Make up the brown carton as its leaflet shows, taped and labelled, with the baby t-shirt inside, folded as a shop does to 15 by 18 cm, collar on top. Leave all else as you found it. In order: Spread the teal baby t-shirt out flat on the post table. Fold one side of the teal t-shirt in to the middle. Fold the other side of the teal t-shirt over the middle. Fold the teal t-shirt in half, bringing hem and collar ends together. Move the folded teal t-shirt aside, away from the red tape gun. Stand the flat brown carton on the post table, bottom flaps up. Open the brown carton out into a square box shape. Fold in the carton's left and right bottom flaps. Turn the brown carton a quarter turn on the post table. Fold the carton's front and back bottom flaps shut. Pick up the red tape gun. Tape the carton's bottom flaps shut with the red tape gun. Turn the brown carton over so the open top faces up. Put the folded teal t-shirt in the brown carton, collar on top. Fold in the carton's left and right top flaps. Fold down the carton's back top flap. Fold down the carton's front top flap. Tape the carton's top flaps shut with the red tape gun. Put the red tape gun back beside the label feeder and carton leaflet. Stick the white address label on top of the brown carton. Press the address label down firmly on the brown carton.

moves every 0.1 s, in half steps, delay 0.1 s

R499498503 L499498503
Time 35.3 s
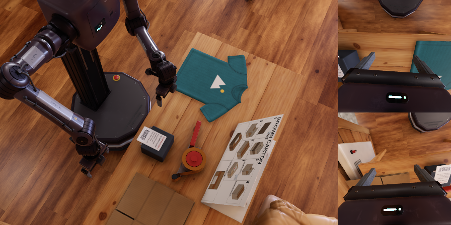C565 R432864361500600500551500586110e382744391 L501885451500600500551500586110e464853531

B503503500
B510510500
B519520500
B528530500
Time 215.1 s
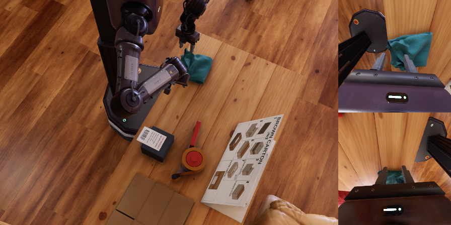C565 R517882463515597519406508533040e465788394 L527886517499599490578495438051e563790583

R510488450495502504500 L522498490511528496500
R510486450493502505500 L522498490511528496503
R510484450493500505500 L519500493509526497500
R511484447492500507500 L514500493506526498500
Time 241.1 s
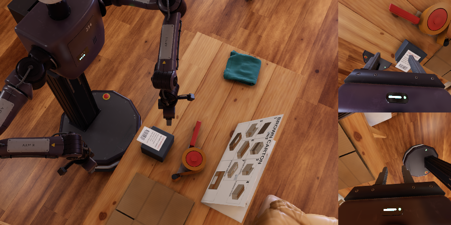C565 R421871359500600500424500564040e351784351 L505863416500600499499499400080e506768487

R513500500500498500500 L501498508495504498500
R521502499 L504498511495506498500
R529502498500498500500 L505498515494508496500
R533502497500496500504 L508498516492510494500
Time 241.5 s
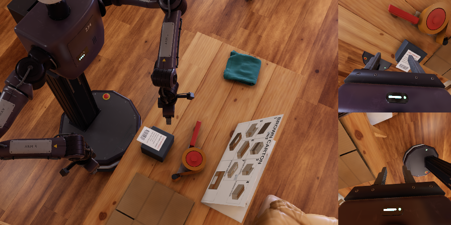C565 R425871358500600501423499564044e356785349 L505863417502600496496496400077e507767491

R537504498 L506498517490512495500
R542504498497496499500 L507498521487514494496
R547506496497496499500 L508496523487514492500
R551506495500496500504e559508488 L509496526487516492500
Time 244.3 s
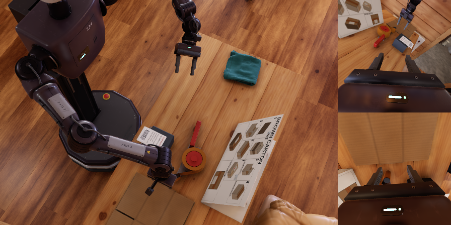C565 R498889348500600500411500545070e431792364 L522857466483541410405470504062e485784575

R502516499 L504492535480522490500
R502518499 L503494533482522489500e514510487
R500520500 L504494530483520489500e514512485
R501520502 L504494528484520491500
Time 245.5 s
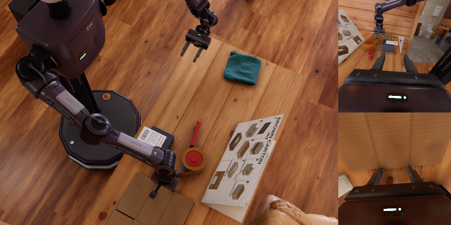C565 R501901348500600500411500545070e439801375 L526855485453516413412497547052e492787569

R494506502 L498496507497506497497
R494504502 L499496503497502499500
hold
hold
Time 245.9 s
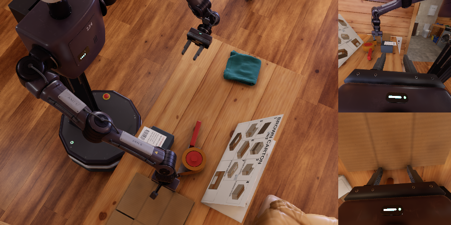C565 R501903347500600500411500545070e440803377 L526854486450515414413500550049e493788568

L496496501
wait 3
L496498499
L493498498
L493496498
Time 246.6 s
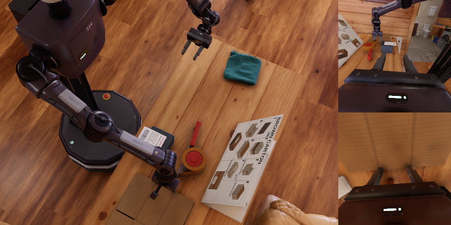C565 R502903347500600500411500545070e440803377 L526854486451515414413500550049e492788569

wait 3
L497498499
R492498503
R492500503
hold
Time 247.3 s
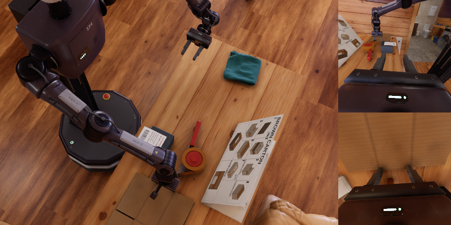C565 R501903347500600500411500545070e440803377 L526854486451515414413500550049e492788569

hold
hold
R492500503
hold
hold
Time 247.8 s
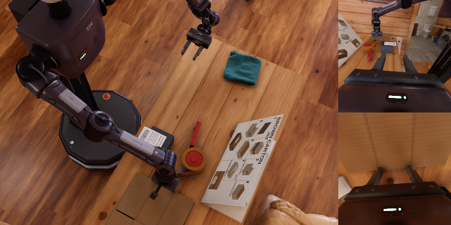C565 R501904347500600500411500545070e440803377 L525854486451515414413500550049e492788569

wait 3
R492500503
hold
R492502503
hold
hold
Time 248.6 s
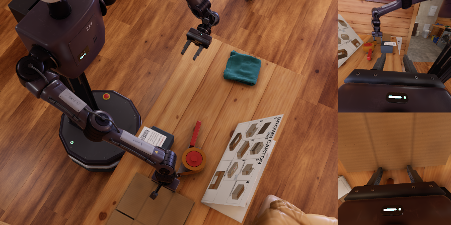C565 R501904347500600500411500545070e440803378 L525854486451515414413500550049e492788569

hold
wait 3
R489500506
R486500507
R484502508
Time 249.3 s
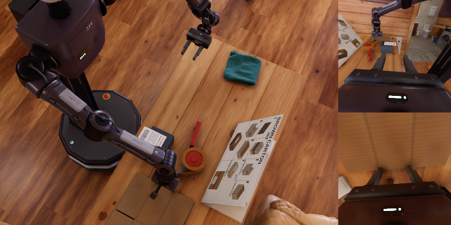C565 R501904348500600500411500545070e439802375 L526854486451515414413500550049e492788569

R481502511
R479502512
R477502512
R476502515
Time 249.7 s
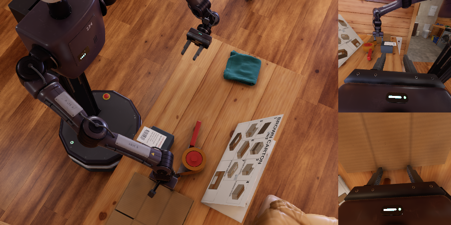C565 R499904349500600500411500545070e434801369 L525854486451515414413500550049e492788569

R474502516
R474502516
R472504516
R472504516
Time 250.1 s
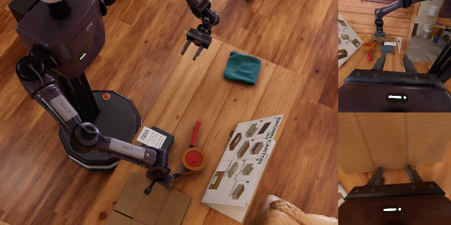C565 R494904352500600500411500545070e428800363 L526854486451515414413500550049e492788569

R470504517
R468504518
R469506519
R469506519
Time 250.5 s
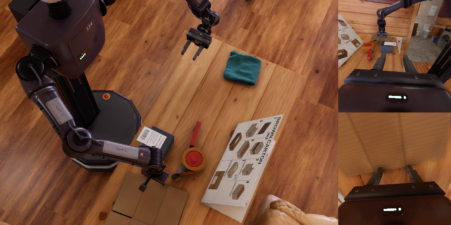C565 R489904356500600499411500545070e422800359 L526854486451515414413500550049e492788569

R467504520
R467504520
R468504518
R468504518
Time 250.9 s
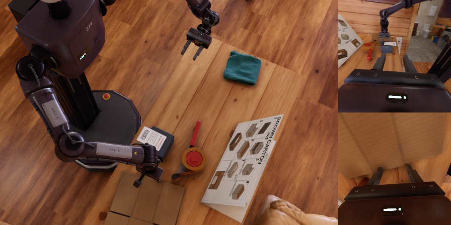C565 R484904360501600499411501545070e417800356 L525854486451515414413500550049e492788569

R468504518
R469504519
R470504517
R472504516
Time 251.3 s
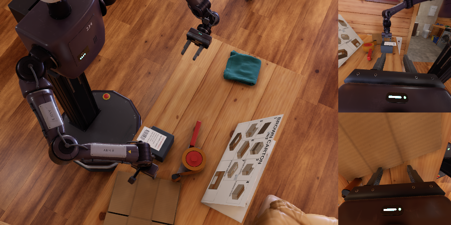C565 R478904363501600499411501545070e412800353 L525854486451515414413500550049e492788569

R474504516
R474504516
R476504515
R477504514
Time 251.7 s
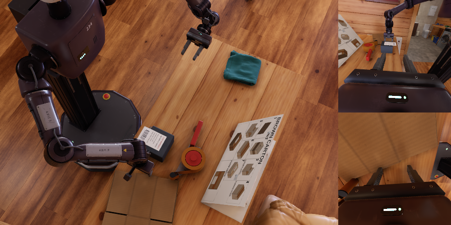C565 R474904366501600499411501545070e409800352 L525854486451515414413500550049e492788569

R479504512
R482504508
R484504508
R486504507
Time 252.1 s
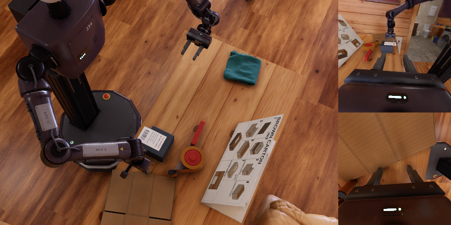C565 R471904368501600499411501545070e407800351 L525854486451515414413500550049e492788569

R489504506
R491504503
hold
hold
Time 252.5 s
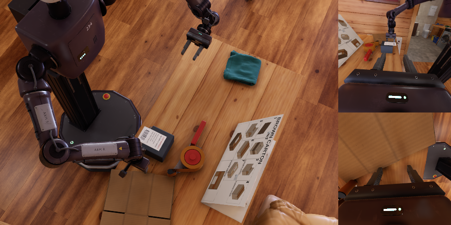C565 R470904369501600499411501545070e406800351 L525854486451515414413500550049e492788568

R496492499500500500500
R494482500501500502500
R497470499
R498464501
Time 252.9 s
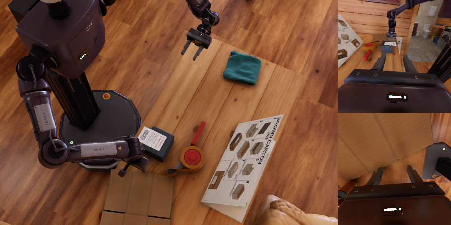C565 R469901369500600499411500545070e405798350 L525854486451515414413500550049e492788569

R498468501
R499476496
R499484485500498500500
R497492473500496500503
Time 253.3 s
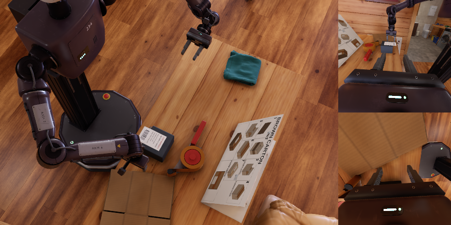C565 R469895369500600500411500545070e404796349 L525854486451515414413500550049e492788569

R496498453502492499500
R498498433502488499504
R498498416500486500500
R497498406500484500500
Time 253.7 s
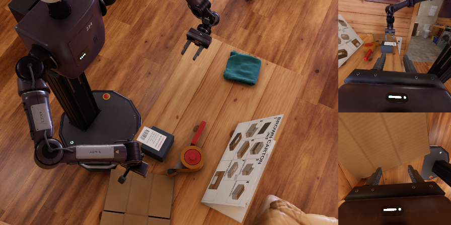C565 R469895359500600500408500540074e403795349 L525854486451515414413500550049e492788569

R497498399500482500500
R497498395500480500503
R498498397500480500500e529492509
R497498401500482500500e537494515
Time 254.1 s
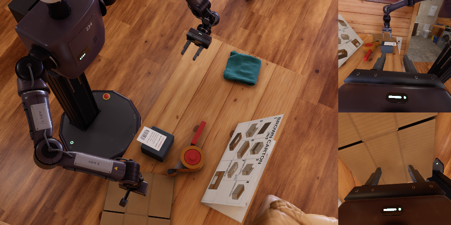C565 R469895337499600501404499527077e404794349 L525854485451515414413500550049e492788569

R498498414498484501500e543502519
R498498427497486499503e547508520
R497500448499490498500e543510519
R497500467500494500500e536510519
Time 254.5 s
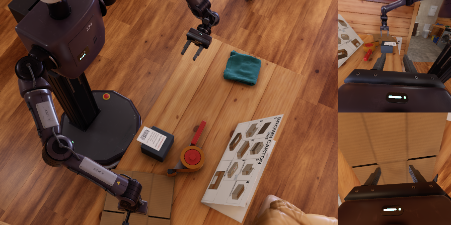C565 R469894316499600501401499514080e413793353 L526854485451515414413500550049e492787568

R497502486e526510514
R497506497
R497514503
R494520502
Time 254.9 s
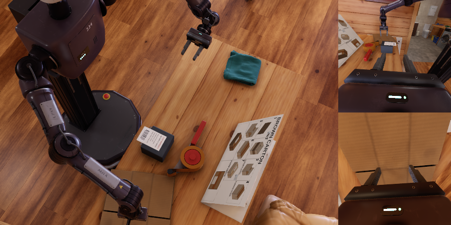C565 R470896313499600501401499512080e416795354 L525854486451515414413500550049e492788569

R494522502
R496520501
R497516503
R496510501
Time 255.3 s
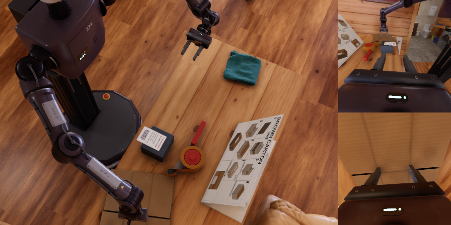C565 R469901313499600501401499513080e418798356 L525854485451515414413500550049e492788569

R497504503
R497500503
hold
hold
